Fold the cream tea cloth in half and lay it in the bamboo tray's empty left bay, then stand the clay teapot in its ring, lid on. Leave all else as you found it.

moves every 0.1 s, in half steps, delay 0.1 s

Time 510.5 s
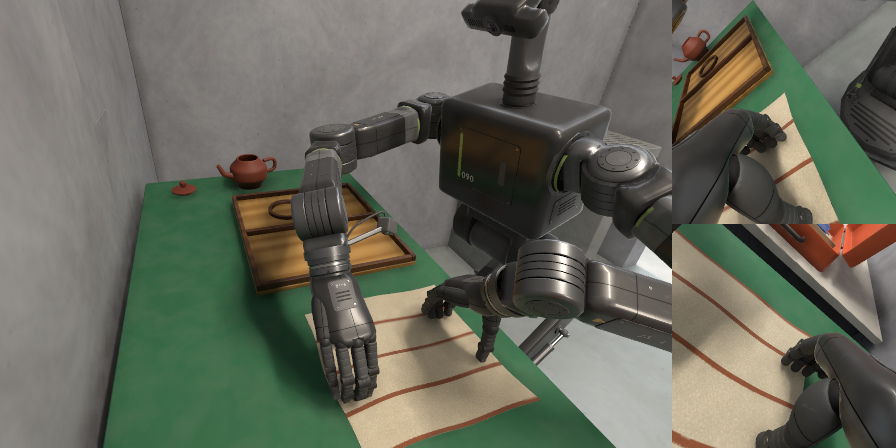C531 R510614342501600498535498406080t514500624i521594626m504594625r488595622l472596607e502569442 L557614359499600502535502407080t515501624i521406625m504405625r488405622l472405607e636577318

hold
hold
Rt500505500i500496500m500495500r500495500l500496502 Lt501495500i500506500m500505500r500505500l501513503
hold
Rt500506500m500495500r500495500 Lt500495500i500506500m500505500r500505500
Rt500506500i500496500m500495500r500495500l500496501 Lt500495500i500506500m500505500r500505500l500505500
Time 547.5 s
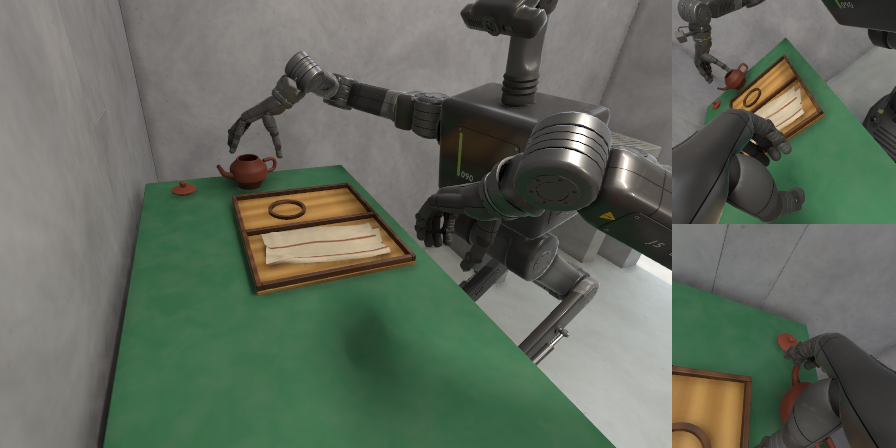C531 R453583477493599490401494511096t515488623i521604625m504606626r487607621l472605602e506561550 L548577360497600509534509406040t515481625i521426625m504426625r487426622l472423609e624560316

R489500541505540494500e491490489 L519494440494500497500
R489498543505542494500 L519492440492500499500
R491500543507542493500 L519492440492500499500
R491500543507542493500 L519492442492500497500
R490500539507538493500 L516492443494500497500
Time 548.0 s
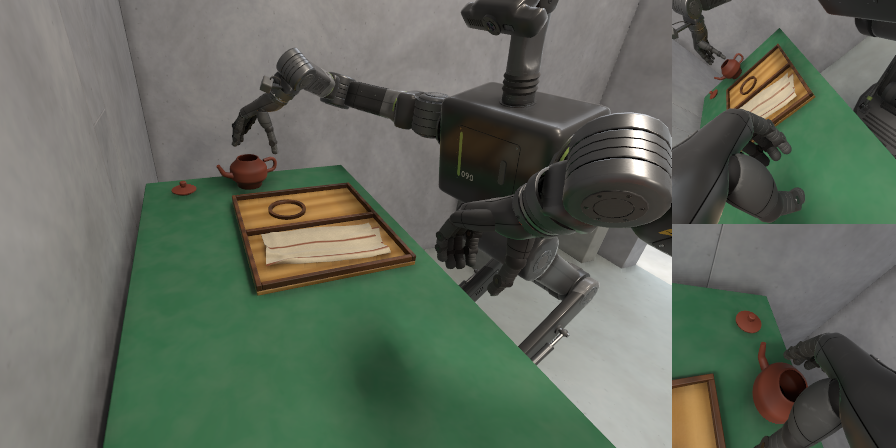C531 R451583486496600496409498540096t515488623i521604625m504606626r487607621l472605602e504559548 L552576347498600504534504406040t515481625i521426625m504426625r487426622l472423609e628559316

R492498533505532494500 L513492453494500497500
R495498526502524496500 L512494465
R498496516502516498500 L508496479
R499498508 L505498491498500500500
hold
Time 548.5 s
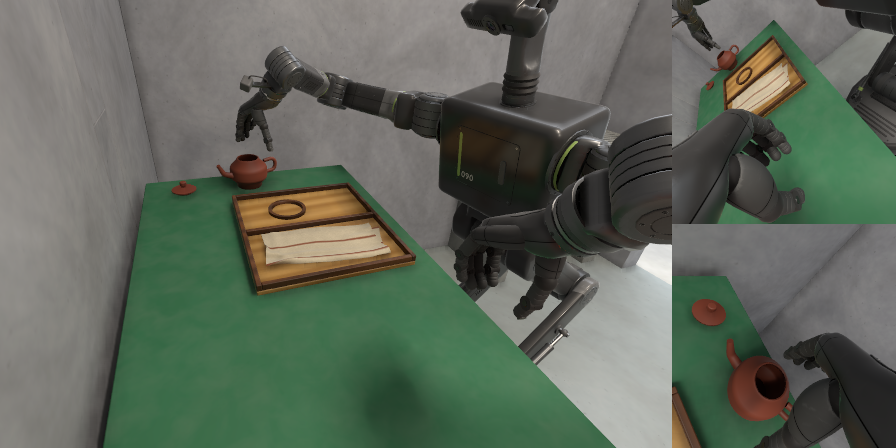C531 R449584493500600500422500562096t515488623i521604625m504606626r487607621l472605602e502559545 L555575337500600501534501406040t515481625i521426625m504426625r487426622l472423609e629559316

hold
hold
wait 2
R502498502
L500498502
hold
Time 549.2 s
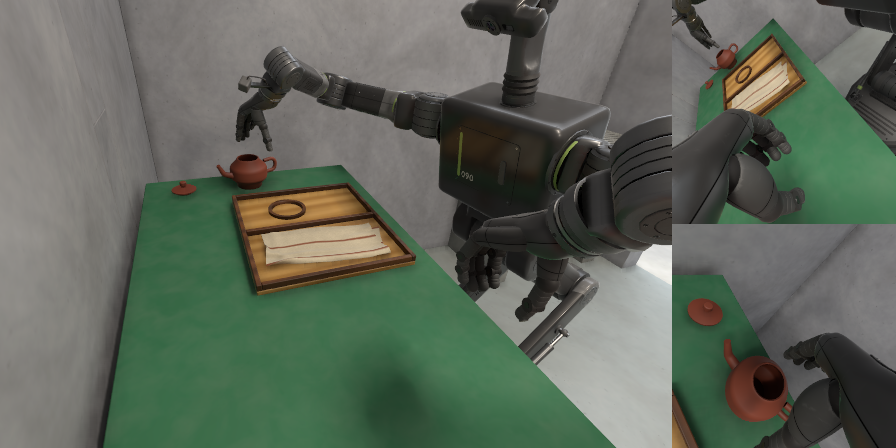C531 R449584494500600500422500562096t515488623i521604625m504606626r487607621l472605602e502559545 L555575336500600500534500406040t515481625i521426625m504426625r487426622l472423609e629559316

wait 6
Rt500499500i500503499
Rt500493498i500510496m500504498r500502499
Rt500485492i500516491m500513492r500508496l499504497
Rt501481487i500520486m500518487r500516490l498511491
Rt500483487i500517486m500519486r500518487l498515488
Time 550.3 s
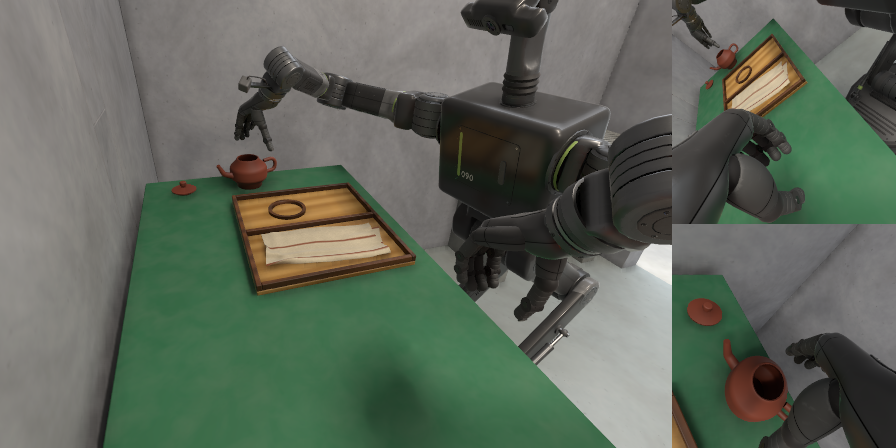C531 R449584494500600500422500562096t515481620i521613621m504611623r487610620l472605602e502559546 L554575337500600500534500406040t515481625i521426625m504426625r487426622l472423609e629559316

Rt499490491m500513490r501512490l498517484
Rt497495495m500507494r500508493
Rr500505495
Rr500504497l499504495
R498500504500502500500t502505505i500493506m500494506r500494506l502495506
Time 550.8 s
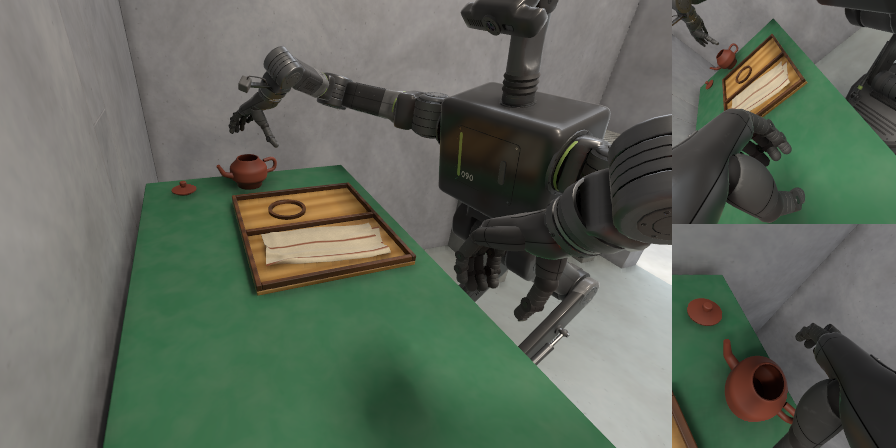C531 R449584494500600500422500562096t513464607i521630607m504630608r487629605l470622587e502559546 L554575337500600500534500406040t515481625i521426625m504426625r487426622l472423609e629559316

R493504507500508500500t502511509i500488510m500488510r500489510l502495506
R486512515500516500500t502511509i500488509m500488510r500488509
R477520522500524500500t501509506i500493505m500494504r500494504l500497503
R473530525500528500500t500499500m500497502r500497501
R475538523500526500500t500498498l500498502
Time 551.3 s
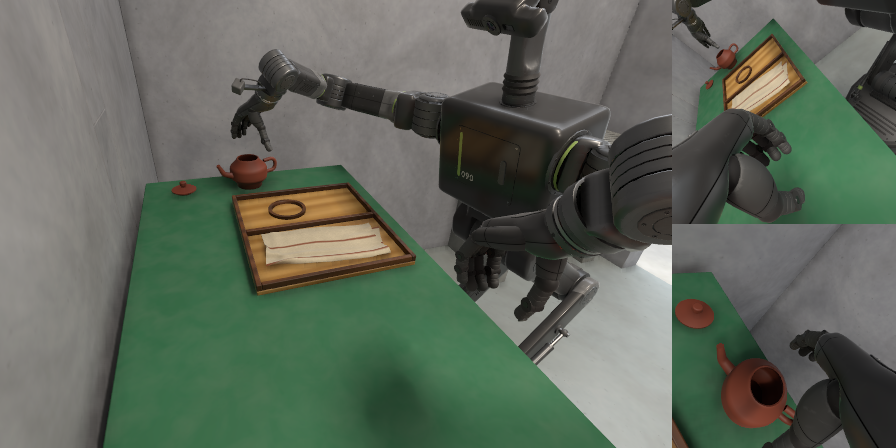C531 R446586496500600500428500569096t515475616i521618617m504619618r488619614l472617593e502560545 L555575337500600500534500406040t515481625i521426625m504426625r487426622l472423609e629559316

R482546516500518500500t500498499
R491552509500510500500t500502501e502506502
R498552504t500502501i500498501m500499500
R502546502t500506502i500496502m500498501
R502538500500500502500t500502501i500499500m500499500
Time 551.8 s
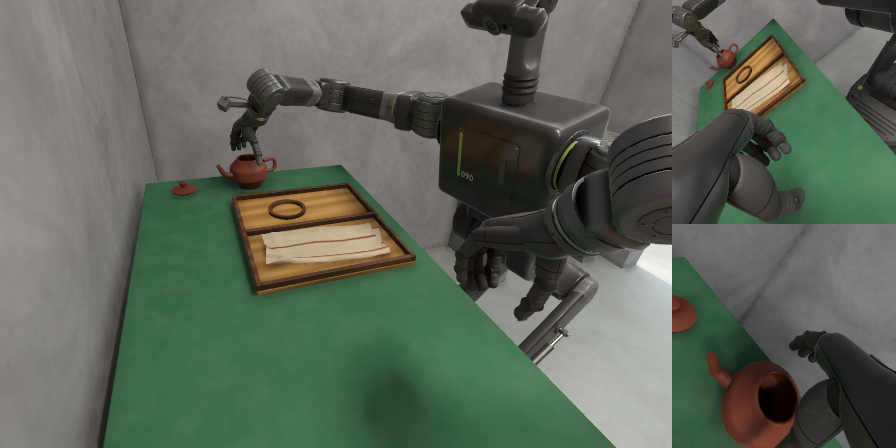C531 R442598499501600500438500578096t515475616i521617617m504617619r488617615l472615595e501562544 L554575337500600500534500406040t515481625i521426625m504426625r487426622l472423609e629559316

R502530500i500501500m500501500 L502498500
R502522500t500499500i500502499
R502516500
R502508500
hold
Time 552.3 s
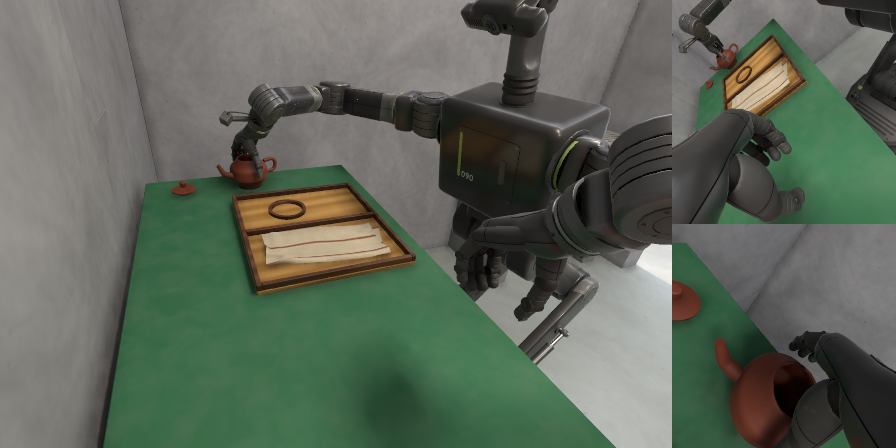C531 R442605499500600500438500578096t515477617i521616618m504618619r488617615l472615595e502564545 L554575337500600500534500406040t515481625i521426625m504426625r487426622l472423609e629559316

hold
hold
Rt500505503i500495503m500494503r500496503l500495504
Rt500511506i500489506m500488506r500491506l500490508
Rt500511506i500489507m500488506r500490507l500489508
Ri500489505m500489504r500489504l500491506
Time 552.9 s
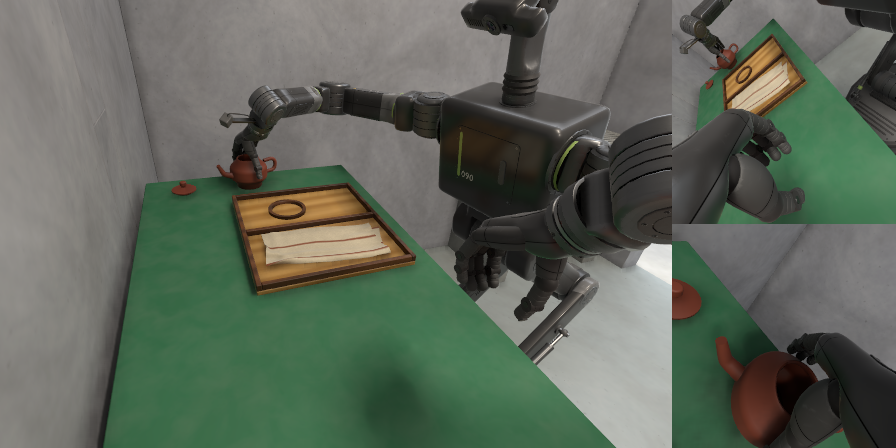C531 R442606499500600500438500578096t515485622i521608623m504608624r488610620l472606601e502564545 L554575337500600500534500406040t515481625i521426625m504426625r487426622l472423609e629559316

Rt500508502i500490502m500489501r500488502l501491505
Rt501500500i500494501m500494500r500490500
Rt500502501i500496501m500501500
Rt500516504i499493503m500498501r500497500
Rt500531505i499486503m500495501
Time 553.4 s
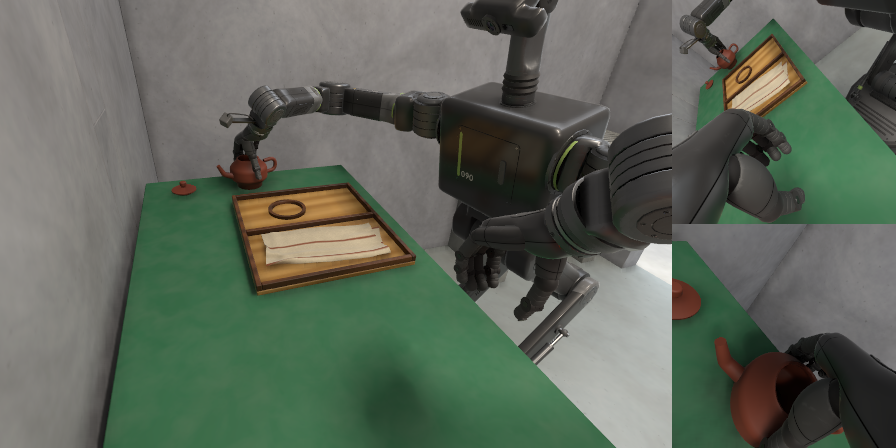C531 R442606499500600500438500578096t515485622i521602625m504602625r488597621l473597606e502564545 L554575337500600500534500406040t515481625i521426625m504426625r487426622l472423609e629559316

Rt501541505i499480504m500490501
Rt501538504i499478503r500494501
Rt500538503i499476502m501487500l500498501
R500498504t500537503
R502492502
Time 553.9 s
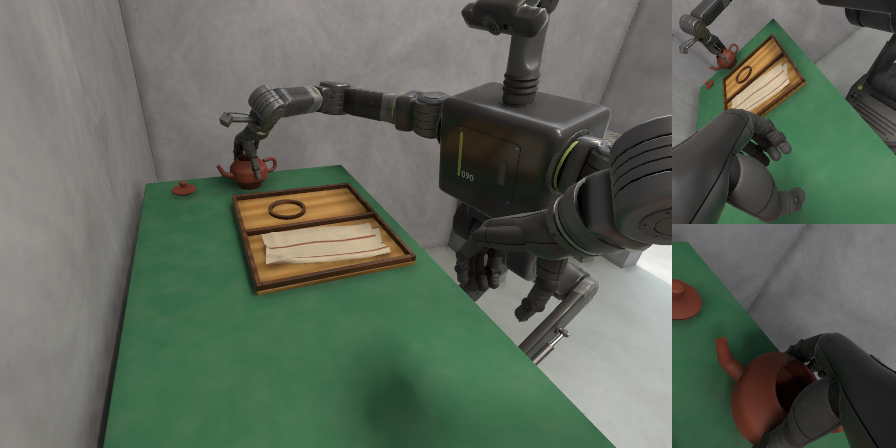C531 R442605499500600500438500578096t515489623i521601625m504601625r487596622l473596607e502564545 L555575336500600500534500406040t515481625i521426625m504426625r487426622l472423609e629559316

R504478500
R504462496
R509448491
R514440483
R516444480e489480487
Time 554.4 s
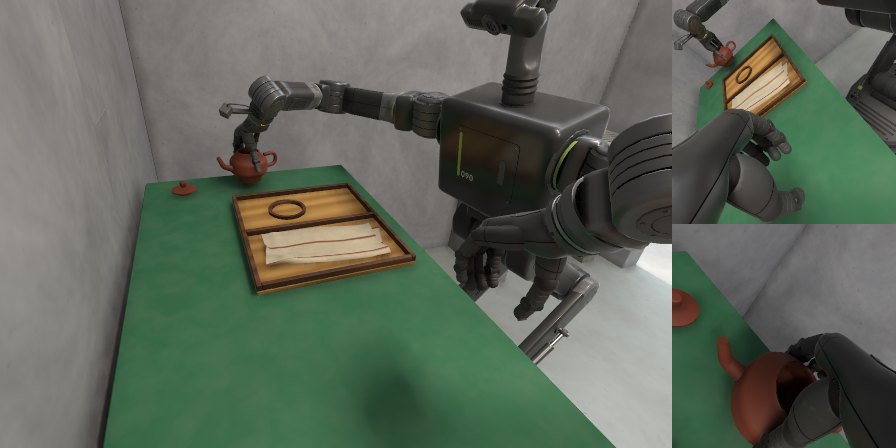C531 R443597498500600500438500578096t515489623i521601625m504601625r487596622l473595607e501562544 L554575337500600500534500406040t515481625i521426625m504426625r487426622l472423609e629559316

R514456481t499538504i499479503r501495500e491472489
R511472489e496474496
hold
hold
hold
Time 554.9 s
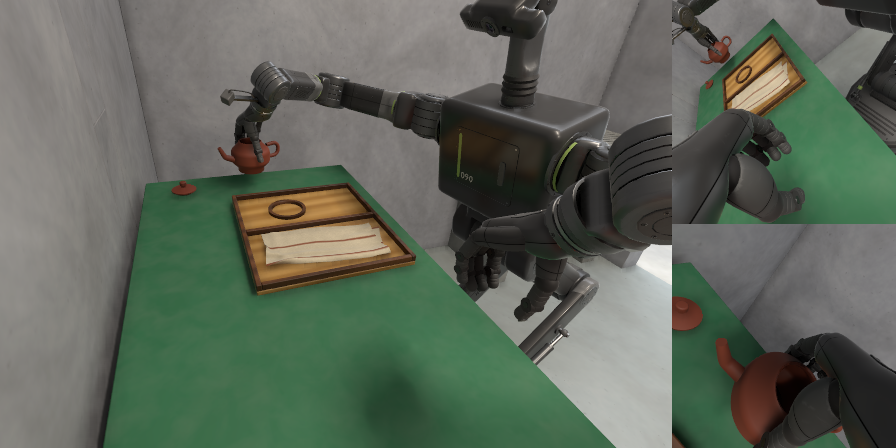C531 R445592495500600500438500578096t515489623i522601625m504601625r487596622l473595607e500558543 L554575337500600500534500406040t515481625i521426625m504426625r487426622l472423609e628559316

hold
R509496489e495492491
R521496476e495482491
R538496452e488462479
R552498433e482454466
R561496420e477450455
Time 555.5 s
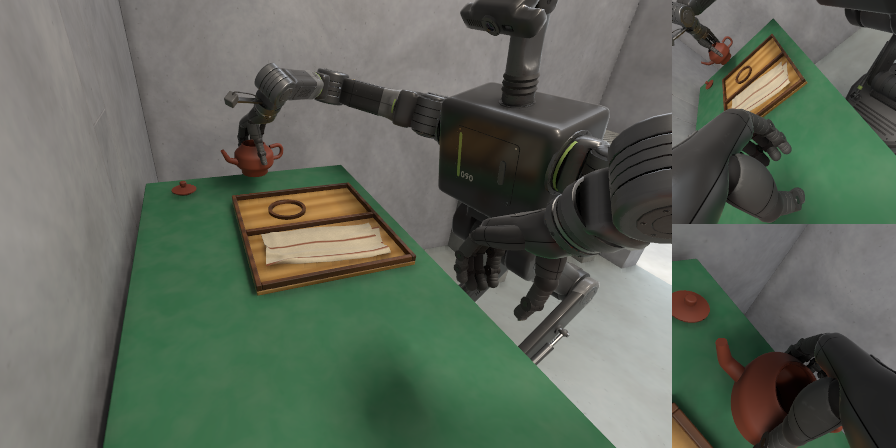C531 R451592488500600500438500578096t515489623i522601625m504601625r487596622l473595607e498553540 L554575337500600500534500406040t515481625i521426625m504426625r487426622l472423609e629559316

R566496417e476446447
R566496417e474450441
R566496415e476450431 Le502496500
R566500417e480444423
R561502420e487438422
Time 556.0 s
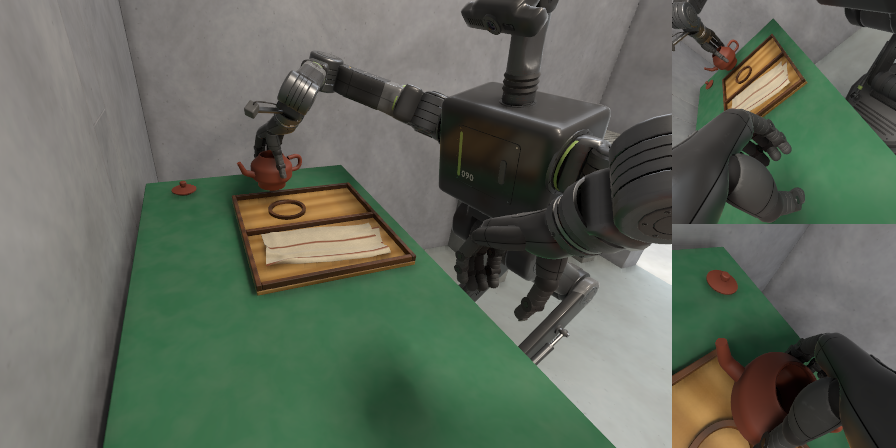C531 R465592470499600500438500578096t515489623i522601625m504601625r487596622l473595607e494543529 L555575337500600500534500406040t515481625i521426625m504426625r487426622l472423609e629559316

R550506435e494442429
R540516452e499452441
R523526474e500470460
R509530489e501482476
R502530498e499494488
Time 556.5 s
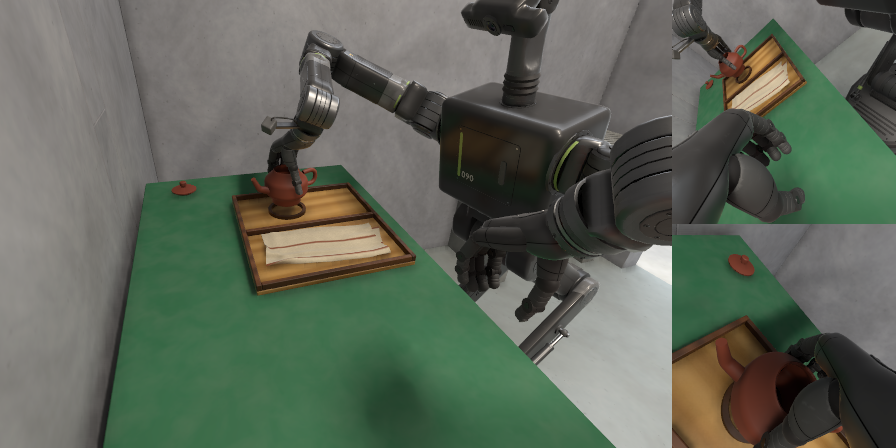C531 R474596457500600500438500578096t515489623i522601625m504601625r487596622l473595607e492531514 L555575336500600500534500406040t515481625i521426625m504426625r487426622l472423609e629558316

R500526502
R502520504t499537504r502494501
R502514502 L502496502
R502510502
R502506502
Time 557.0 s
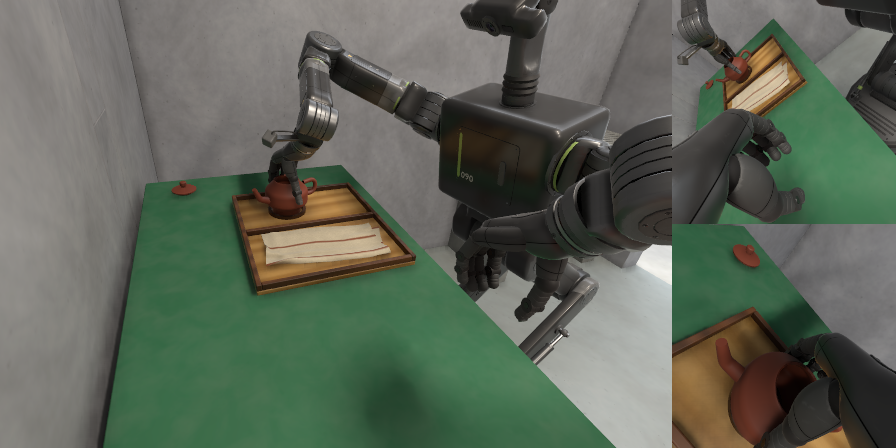C531 R474602457500600500438500578096t514489623i522601625m504601625r488596622l473595607e492532512 L555575336500600500534500406040t515481625i521426625m504426625r487426622l472423609e629559316

Rm500488501r501495500
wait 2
R500500502t499518504i499489502m500494500r501497500
Rt500499500i500499500m500499500r500500501
Ri500501500m500501500r500501500l500501500
Rt500499500i500502500m500502500r500502500l500502499
Rm500502500r500502500l500503499
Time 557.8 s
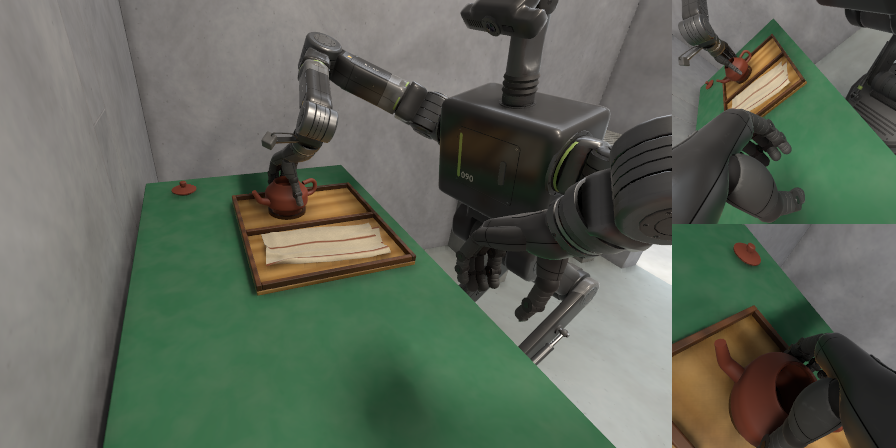C531 R474603457500600500438500578096t514486622i522604624m504603625r488598622l473595607e491532512 L555575336500600500534500406040t515481625i521426625m504426625r487426622l472423609e629559316

Rt500499499i500502500m500503500r500503500l500504498
Rt500493495i499509495m500509496r500513497l499510495
Rt500488492i499512492m500513493r500518493l500514492
Rt498491494i499512492m500511494r500514495
Rt501496498i500506496r500508496
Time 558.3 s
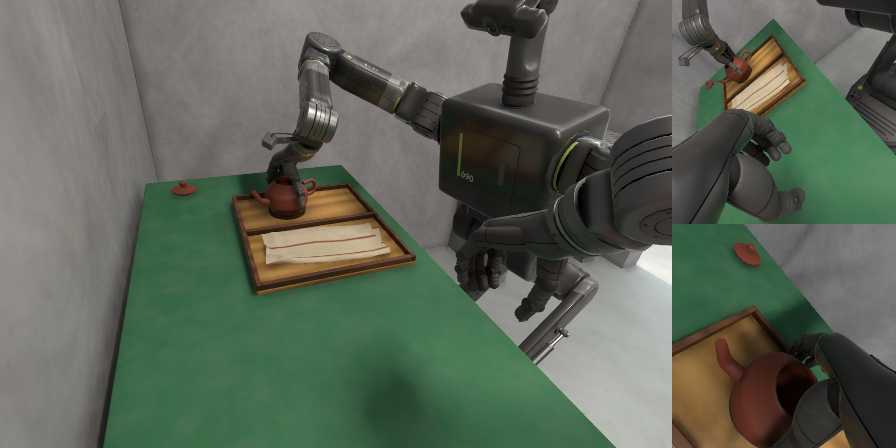C531 R474603457500600500438500578096t514476616i521615618m504615620r488615617l473608600e491532512 L555575336500600500534500406040t515481625i521426625m504426625r487426622l472423609e629559316

Rt502501501l500504497
R502494500t503501501i500499501l499504497
R502486502t500501500l499504497
R502476502t499500500l499504497
R502464502
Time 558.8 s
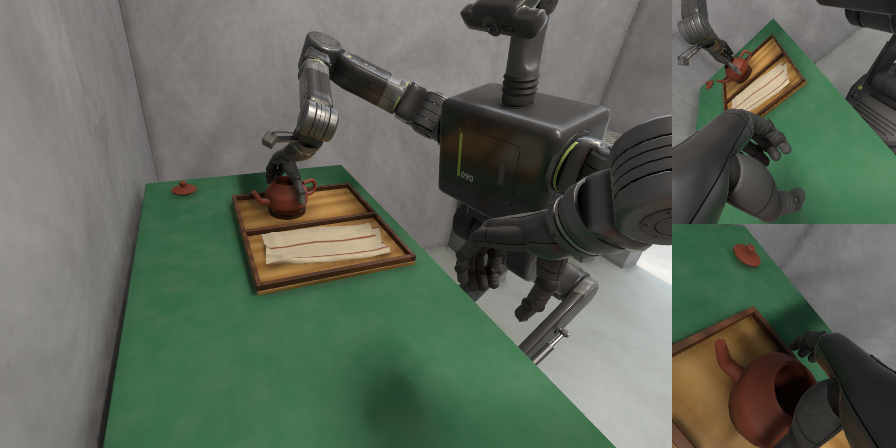C531 R474602457500600500438500578096t516477617i521617617m504617619r488618615l472613596e492532512 L555575336500600500534500406040t515481625i521426625m504426625r487426622l472423609e629559316

R502454502
R500444502
R500440502e516468504
R500446500e518462500
R502460502e518464498
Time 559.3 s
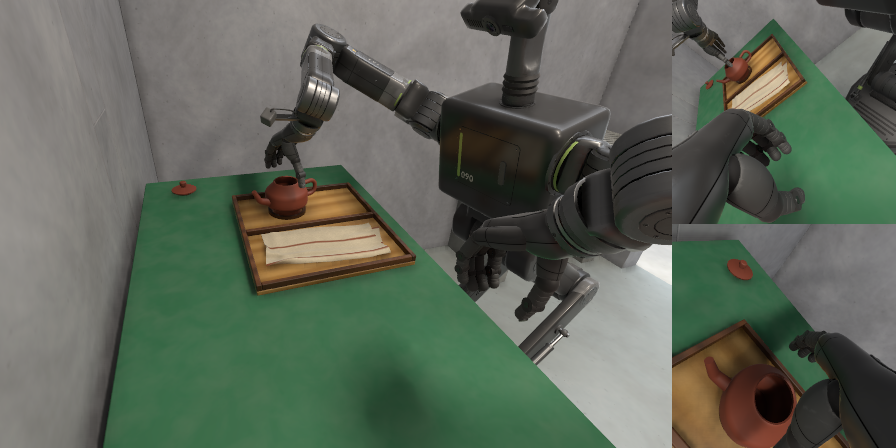C531 R474589457500600500438500578096t515477617i521617617m504617619r488618615l472615595e495525514 L555575336500600500534500406040t515481625i521426625m504426625r487426622l472423609e629558316

R502476502e512476497
hold
hold
hold
hold
hold
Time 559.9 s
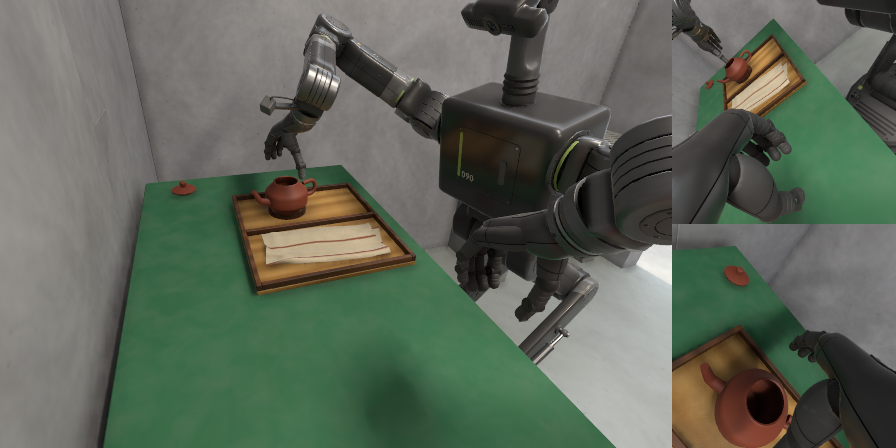C531 R474586457500600500438500578096t515477617i521617617m504617619r488618615l472615595e497522514 L555575336500600500534500406040t515481625i521426625m504426625r487426622l472423609e629558316

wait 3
R487498507500494500500t500506503i500495503m500495503r500494504l500495504
R472498513500488500500t500511506i500490506m500489506r500489506l500490508
R449498522500478500500t500511506i500489507m500488506r500488506l500489508
R432498529500470500500i500489505m500488504r500488503l500491506
R418498533500462500500t500508503i500488503m500489502r500489501l501491505
R411498536500460502500t500511501i500490501m500489500r500488500l501492504
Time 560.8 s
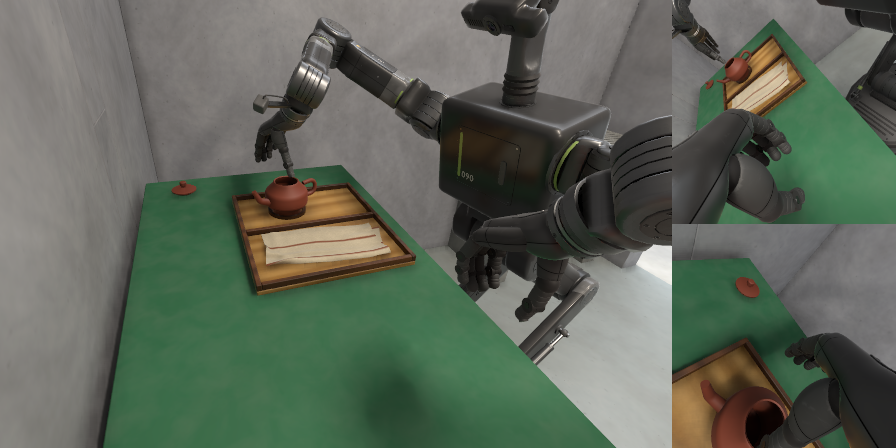C531 R464586461500600500426500568096t515488623i521604625m504603625r488603622l472603603e497526521 L555575336500600500534500406040t515481625i521426625m504426625r487426622l472423609e629558316

R407498536500458502500t500510501i500490500m500488500r500488500l501491504
R410498534500460502500t500510500i500489500m500489500r500488500l500490504
R408502534500460502500t500511500i500487500m500488500r500488500l500491503
R410506534500464502500t500511500i500487500m500488500r500488500l500490501
R409514536500470502500t500511500i500488500m500488500r500488500l500489500
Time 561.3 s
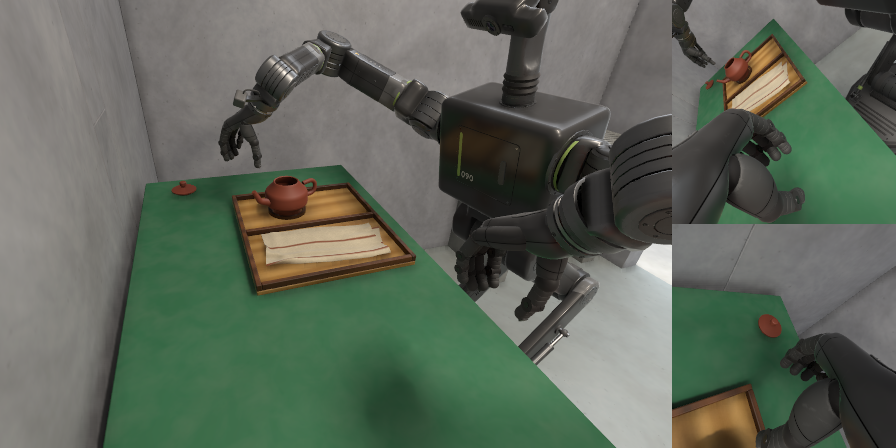C531 R444586468500600500410500543070t515502624i521587625m504587625r488586621l472589609e498532530 L555575336500600500534500406040t515481625i521426625m504426625r487426622l472423609e629558316

R412520534500476502500t500511500i500488500m500488500r500488500l500490499
R412528534498480502500t500510500i500489500m500489500r500490500l500489500
R412530532498482502500t500510500i500495500m500495500r500495500l500495500
R414532533498482502500t500506500r500497500l500495500
R414530531500482502500t501507499i500495499m500497499
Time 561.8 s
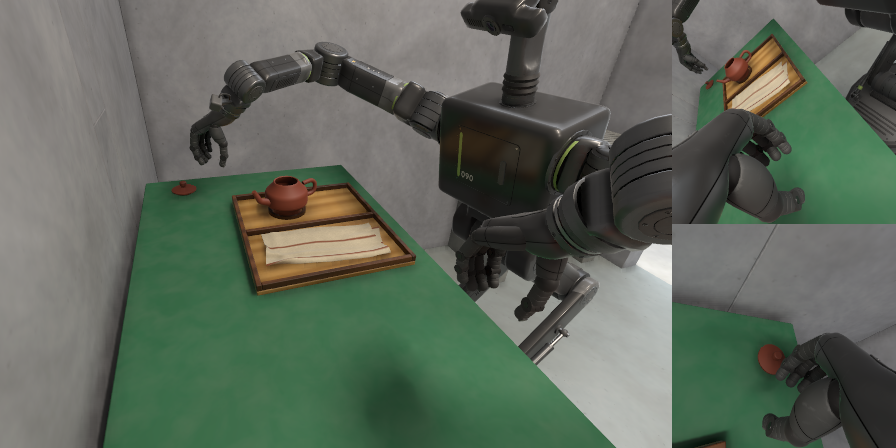C531 R421593477501600500403501522035t515520625i521570625m504570625r488570622l472573609e496540532 L555575337500600500534500406040t515481625i521426625m504426625r487426622l472423609e629558316

R418530529500484502500t500501500i500498500m500498500
R422528528500486502500t500503500
R439522521500488502500t501514497i500494499m500496499
R458512513t500502500i500501500m500499500
R481504506498496502500i500501500m500501500
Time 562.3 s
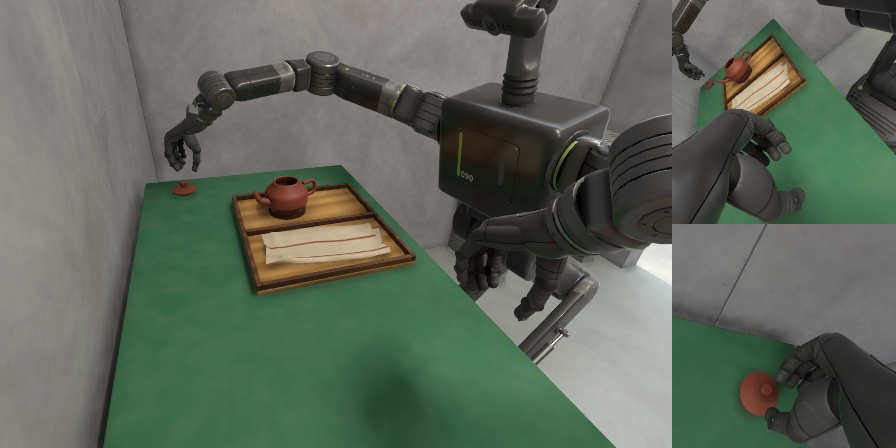C531 R403600483501600501401500510021t516530623i521565625m504567625r488569622l472571609e492545526 L554575337500600500534500406040t515481625i521426625m504426625r487426622l472423609e629558316

R494498501m500502501
hold
R502498500
hold
R502502500
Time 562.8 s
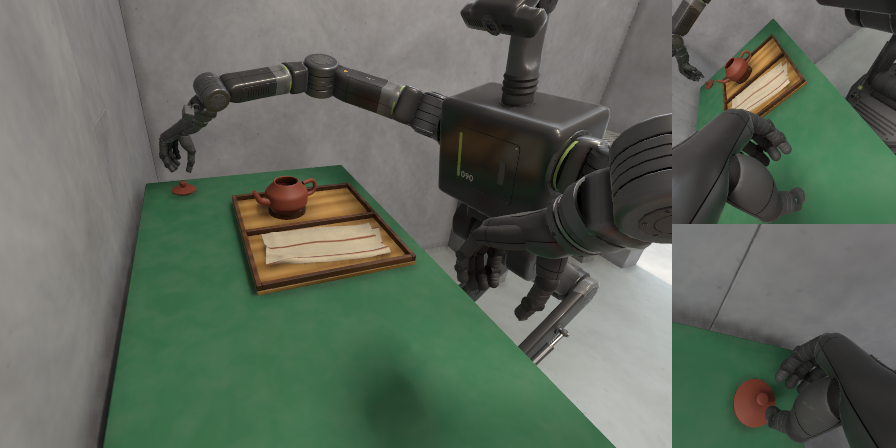C531 R401600484500600500400500509028t515525624i521568625m504568626r488569622l472571609e492545525 L555575337500600500534500406040t515481625i521426625m504426625r487426622l472423609e629558316

R502508500
R502518500
R502526498
R502530498e498504496
R502528498
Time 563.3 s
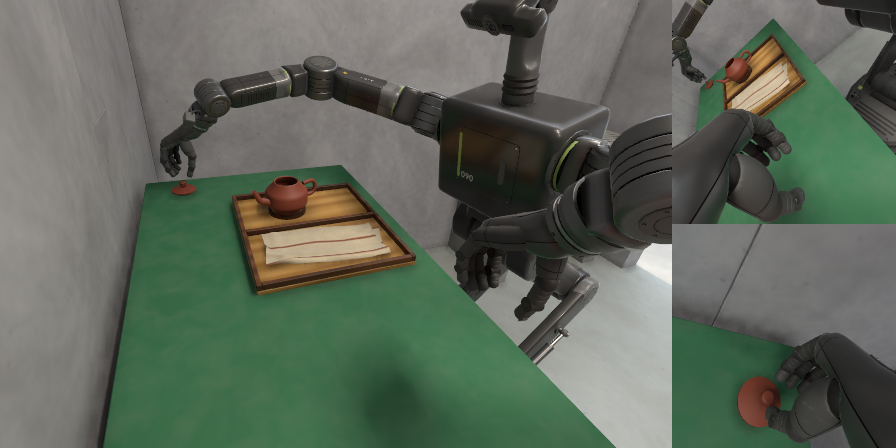C531 R401605484500600500400500509028t515525624i521568625m504568626r488569622l472571609e491547525 L555575337500600500534500406040t515481625i521426625m504426625r487426622l472423609e629558316

R502522500
R502516500
R504514502
R502510500
hold
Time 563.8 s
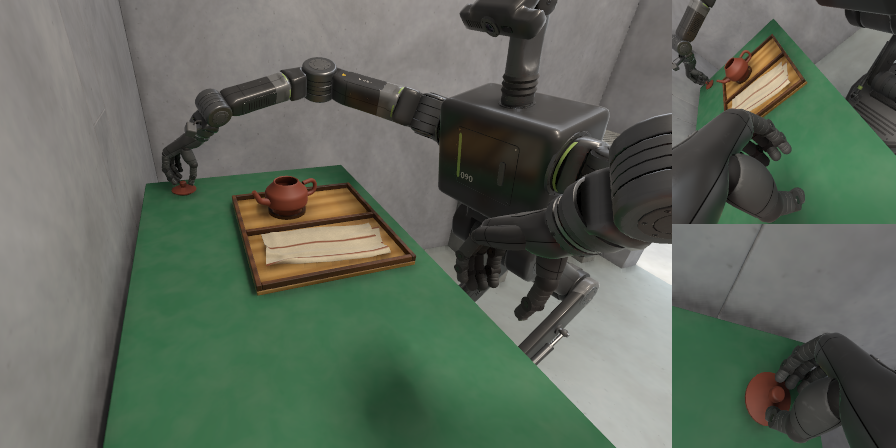C531 R401610483500600500400500509028t515525624i521568625m504568626r488569622l472571609e491548525 L555575337500600500534500406040t515481625i521426625m504426625r487426622l472423609e629559316

R502500500
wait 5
R502496500
hold
hold
Rt500505500i500496500m500494500r500495500l500495500
hold
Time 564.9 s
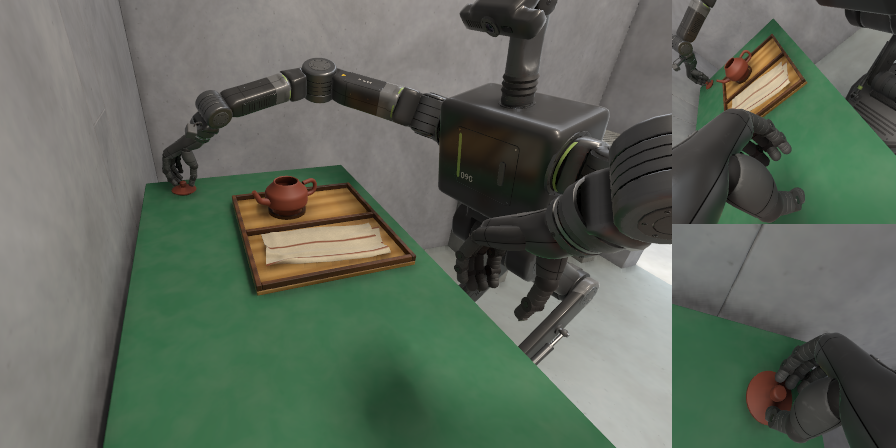C531 R401610483500600500400500509027t515526624i521567625m504567626r488568622l472570609e491548525 L555575337500600500534500406040t515481625i521426625m504426625r487426622l472423609e629559316

Rt500505500i500496500m500494499r500495500l500495500
Rt500504500i500496500m500494499r500495500l500495500
Rt500504500i500496500m500495500r500495500l500495500
Rt500504500i500496500m500496500r500495500l500495500
Rt500504500i500495500m500496500r500495500l500495500
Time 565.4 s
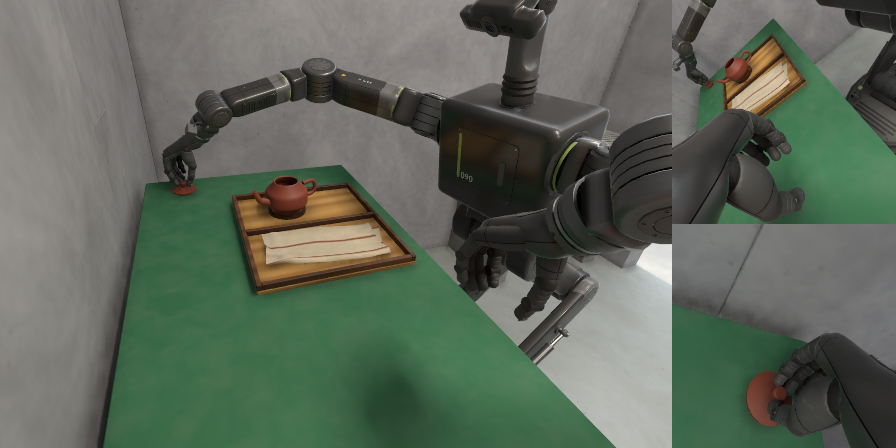C531 R401610483500600500400500509013t515532624i521562625m504559625r488560622l472562609e491548525 L555575337500600500534500406040t515481625i521426625m504426625r487426622l472423609e629559316

Rt500499500i500501500m500495500r500495500l500495500
Ri500501500m500495500r500495500l500495500
Rt500505499i500497499m500500499
Rt501512497i500493499m500500499
Rm500501499
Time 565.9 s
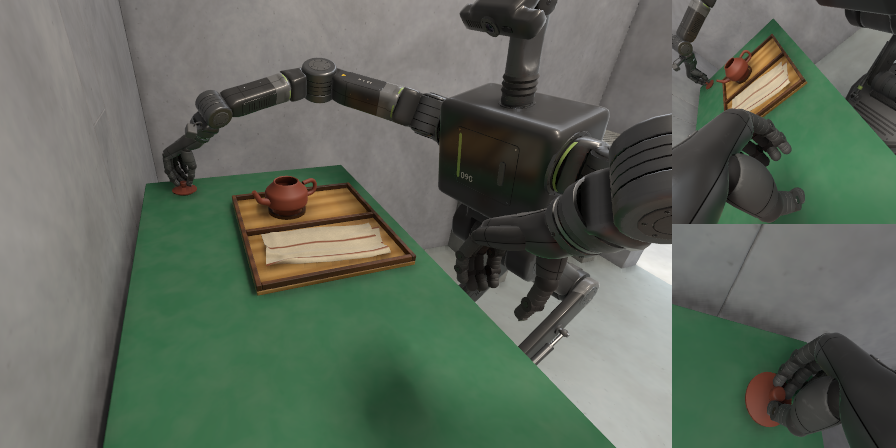C531 R401610483500600500400500509011t515532625i521561625m504556625r488554622l472556609e491548525 L555575337500600500534500406040t515481625i521426625m504426625r487426622l472423609e629559316

Rt501511497i499494498m500498499
Ri499493498
R502494500
R502488500t501511497
R504476498
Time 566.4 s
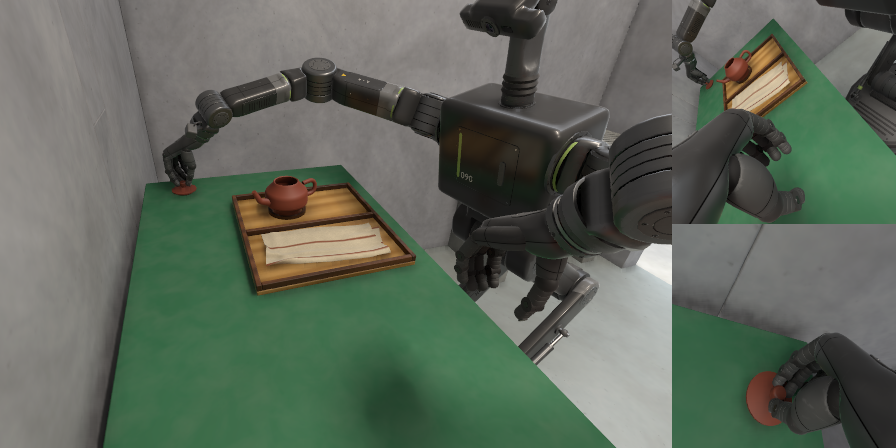C531 R401610483500600500400500509009t515534624i521561626m504557625r488553622l472555609e491548525 L554575337500600500534500406040t515481625i521426625m504426625r487426622l472423609e629559316

R506460499i499492497
R515444496i499491497
R525434493
R544434485t502511496
R567440477t502512496m501497499e521472529
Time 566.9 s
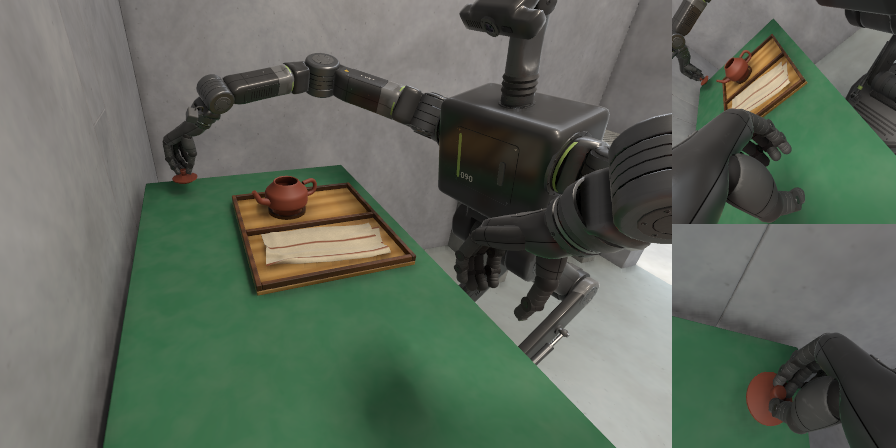C531 R404599482500600500400500509009t515535624i521561626m504557625r488553622l472555609e493545527 L555575337500600500534500406040t515481625i521426625m504426625r487426622l472423609e629559316

R588446472e526470535
R600452467t502513496i500490497
R604456465
R607458462
R607458462m500496498
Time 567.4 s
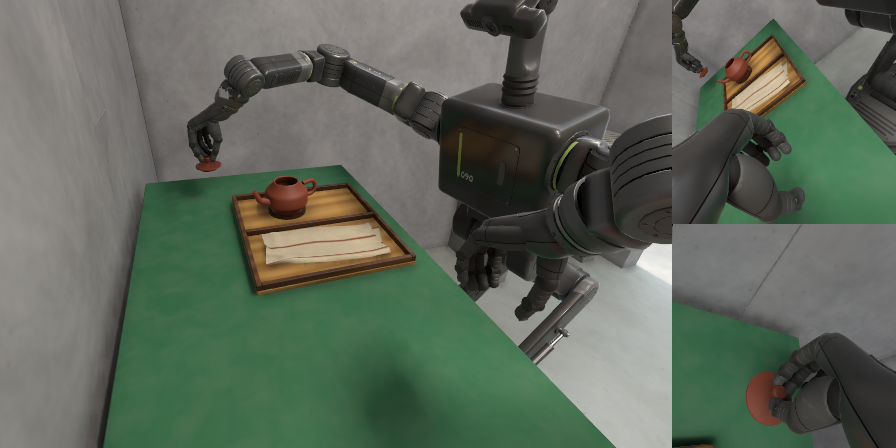C531 R425588475499600500400499509009t515535624i522561626m504557625r488553622l472555609e499540536 L555575337500600500534500406040t515481625i521426625m504426625r487426622l472423609e629559316

R609460462
R607464464e512476503
R607472464
R605480463
R604488465
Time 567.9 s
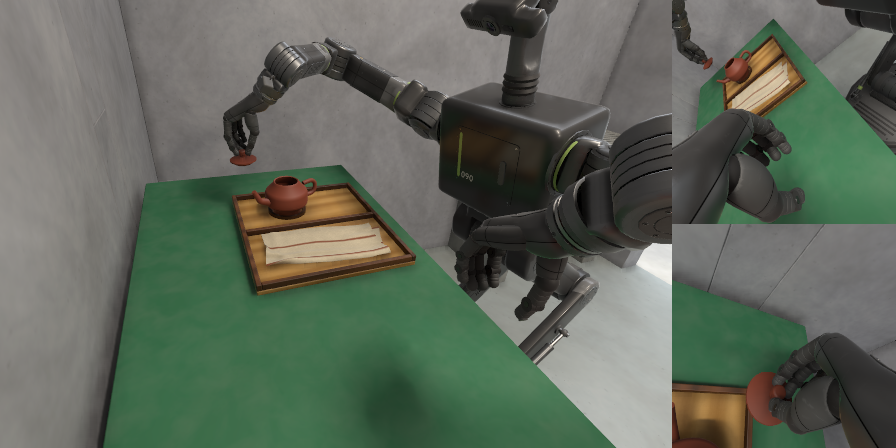C531 R450580466499600500400499509008t515535624i522561626m504556625r488553622l472555609e502536539 L555575337500600500534500406040t515481625i521426625m504426625r487426622l472423609e629558316

R601490465
R596492467
R582492471e498472478
R563496479i498489496m500497499e500474480
R538496488
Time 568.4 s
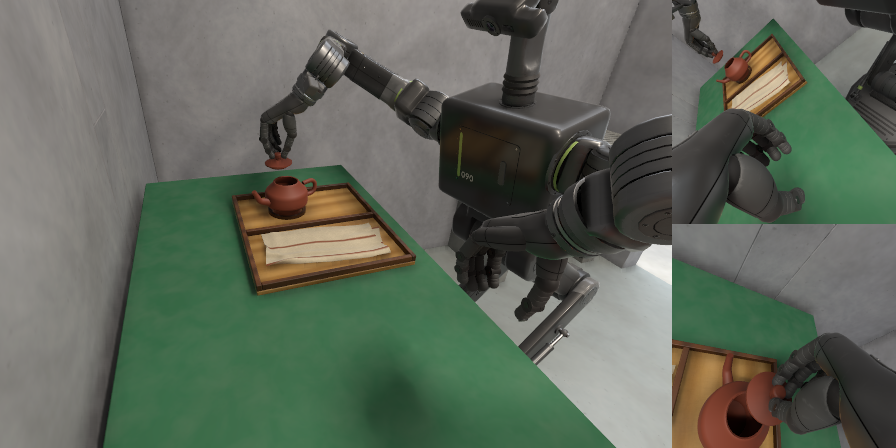C531 R472578458499600500400499509008t515535624i522561626m504556625r488553622l472555609e502532536 L555575336500600500534500406040t515481625i521426625m504426625r487426622l472423609e629558316

R519498496
hold
hold
hold
R500504500
R500510502
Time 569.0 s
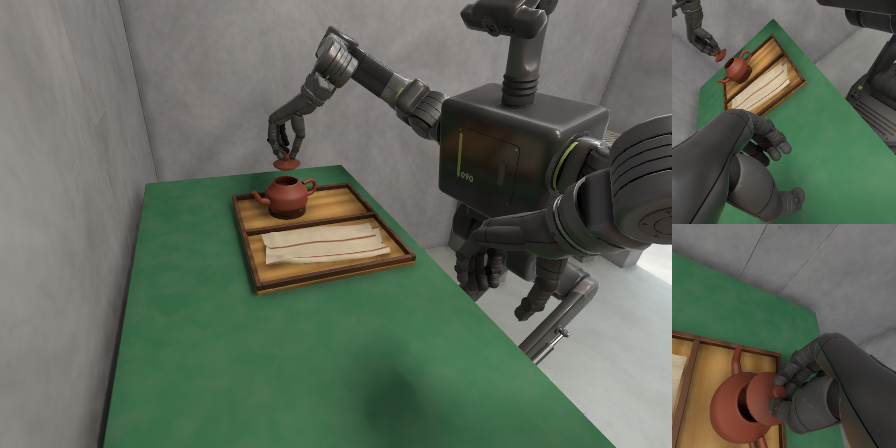C531 R475578457500600500400500509008t515535624i521561626m504556625r488553622l472555609e502529535 L555575336500600500534500406040t515481625i521426625m504426625r487426622l472423609e629559316

R500522502
R500530504
R500532502
R500528502
R502522502
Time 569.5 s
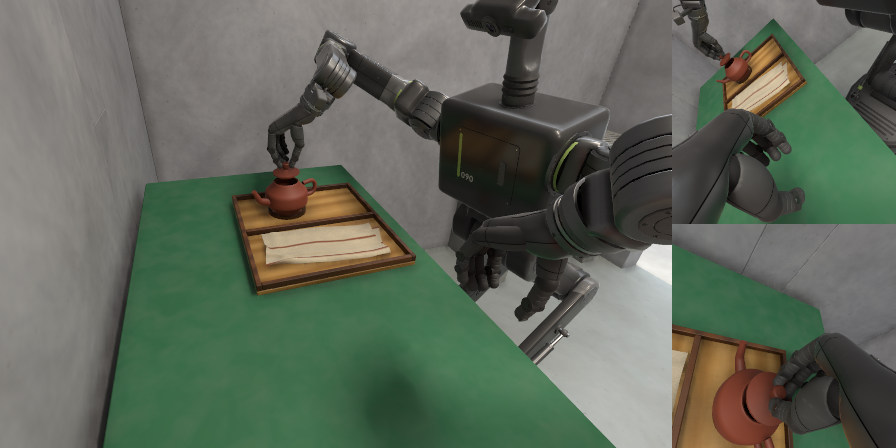C531 R475585457500600500400500509008t515535624i521561626m504556625r488553622l472555609e501532535 L555575336500600500534500406040t515481625i521426625m504426625r487426622l472423609e629559316

R502518502
R502514502
R502514502
R502510502
R502506500
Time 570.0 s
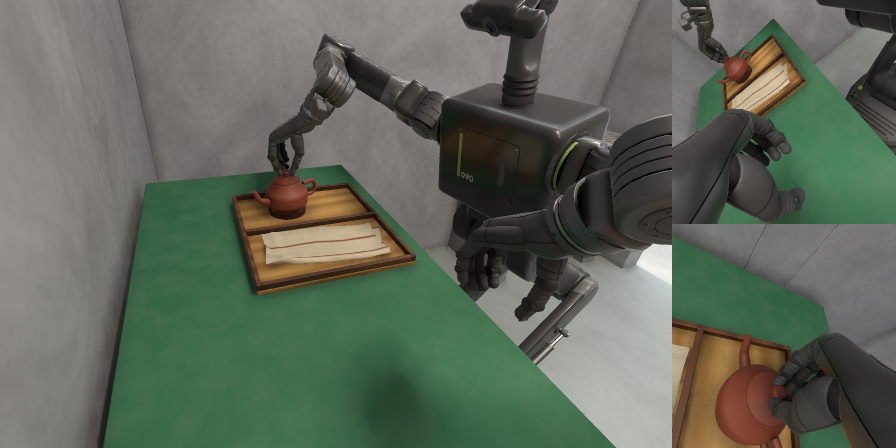C531 R475589457500600500400500509009t515535624i521561626m504556625r488553622l472555609e500534535 L555575336500600500534500406040t515481625i521426625m504426625r487426622l472423609e629559316

hold
R502502500
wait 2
R500500502t501507498i500495498m500499499
R500498502t500501500i500500501m500500501
Rt500499500i500501500m500501500r500501500l500501500
Rt500498500i500502500m500502500r500502500l500502500
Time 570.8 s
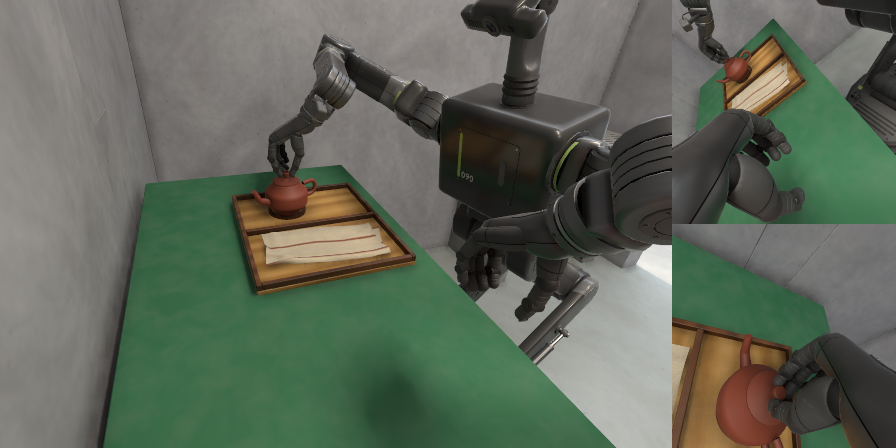C531 R475589457500600500400500509010t515534625i521562626m504556625r488553622l472555609e500534535 L555575336500600500534500406040t515481625i521426625m504426625r487426622l472423609e629559316

Ri500502499m500503499r500503500l500503500
Rt500498500i500503500m500504500r500504500l500504500
R502494502t500492500i500507500m500511501r500509500l500512500
R502488502t500488500i500512500m500515501r500513500l500518500
R502476500t500484500i500515500m500515500r500517500l500517501
